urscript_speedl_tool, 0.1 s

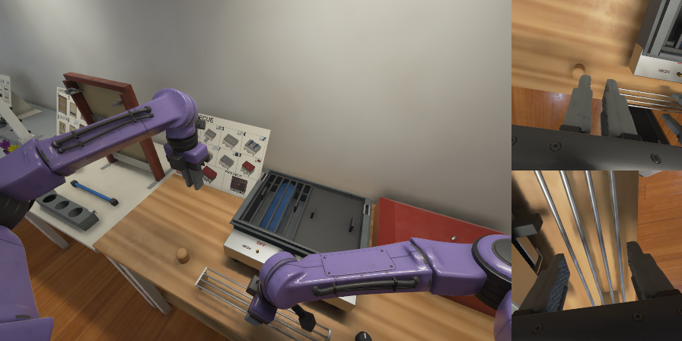R 5 607 189, -23 97 11, -43 0 -91, 66. L -166 406 419, 1 100 -1, 91 -1 -42, 16. Base. Camera 1443, 0 65 76, 100 0 0

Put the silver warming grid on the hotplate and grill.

speedl(in_tool([0.016, -0.001, 0.043, 0.00, 0.00, 0.00]), a=5) # right
rq_move(77) # right
speedl(in_tool([0.000, 0.000, 0.000, 0.00, 0.00, 0.00]), a=5) # left
rq_move(212) # left
set_base([0.000, 0.000, 0.00])
